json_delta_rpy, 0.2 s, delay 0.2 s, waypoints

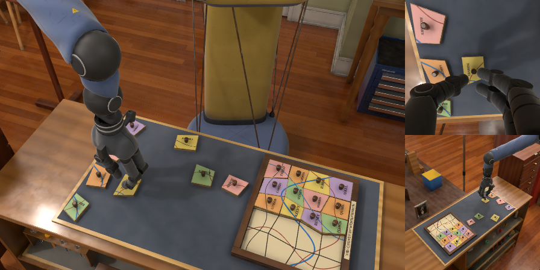R 752 -383 868, 0 0 -100, 47 88 0, 13, tips 0 -18 176, 15 17 178, -15 17 178. Base. Camera 1331 -193 1646, -68 1 -74, 1 100 0

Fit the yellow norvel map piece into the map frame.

{"arm": {"position": {"x": 1.6, "y": -1.2, "z": -24.8}, "grip": 0.09, "thumb": {"thumb_x": 0.0, "thumb_y": -0.3, "thumb_z": 0.1}, "index": {"index_x": 0.0, "index_y": 0.2, "index_z": -0.3}, "middle": {"middle_x": 0.0, "middle_y": 0.4, "middle_z": 0.1}}}
